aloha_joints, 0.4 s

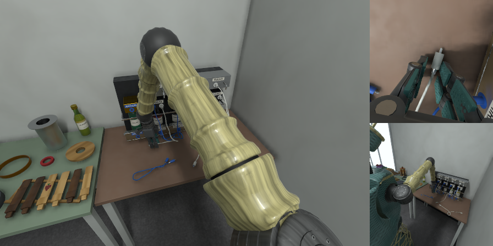R joints 117 14 -4 83 -16 -37 -47, 804 -426 27, -8 -11 -99, 73 -68 1, 26. Torso joints 638. Base. Head -42 37. Camera 115 -60 761, 59 -53 -60, -67 -74 0
[2.039, 0.240, -0.068, 1.455, -0.287, -0.642, -0.829, 0.23, 0.638, 0.000, 0.000, 0.000, -0.735, 0.646]

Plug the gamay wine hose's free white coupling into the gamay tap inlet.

[2.032, 0.251, -0.059, 1.449, -0.285, -0.642, -0.837, 0.23, 0.639, 0.000, 0.000, 0.000, -0.732, 0.646]
